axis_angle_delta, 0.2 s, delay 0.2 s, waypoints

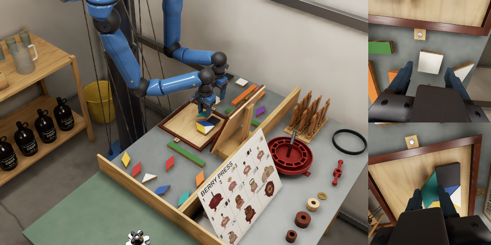R 409 47 64, 0 0 -100, 100 0 0, 36. L 365 211 54, 0 0 -100, -100 8 0, 69. Base. Camera 1226 -1112 1349, -46 56 -69, 77 64 0

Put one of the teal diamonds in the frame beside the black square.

right position: -0.2 -0.1 -0.4; gripper: 2.7
left position: 0.0 0.0 -0.4; rotation: -0.04 0.17 0.98 0.3
base: -0.1 0.0 0.0
